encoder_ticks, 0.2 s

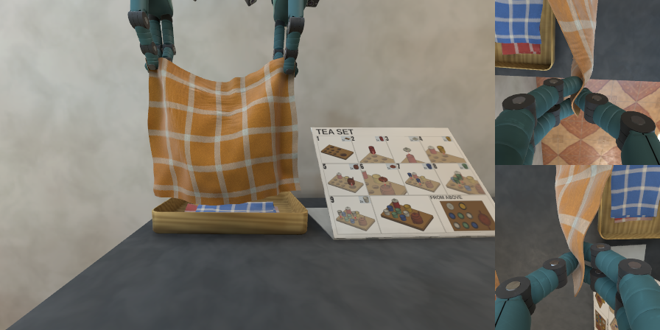R joints 138 51 -77 79 118 -105 63, 494 -69 1145, -1 3 -100, 100 1 -1, 0, tips 0 -8 147, 12 3 148, -12 2 147. L joints 141 64 -84 86 -60 105 -124, 489 159 1152, 0 -1 -100, -100 -1 0, 0, tips 0 4 146, 12 -4 148, -12 -6 147. Torso joints 410. Base. Head 0 6. Camera 192 0 1003, 99 0 -10, 0 -100 0
3622,2627,1170,2952,3392,858,2761,0,0,-8,147,12,3,148,-12,2,147,3655,2774,1098,3024,1368,3244,642,0,0,4,146,12,-4,148,-12,-6,147,410,0,0,2048,2048,2113

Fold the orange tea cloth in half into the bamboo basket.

3633,2614,1167,2933,3389,838,2757,0,0,6,140,12,-9,142,-12,-8,142,3654,2773,1098,3021,1367,3244,640,0,0,-8,140,12,7,142,-12,3,142,410,0,0,2048,2048,2114
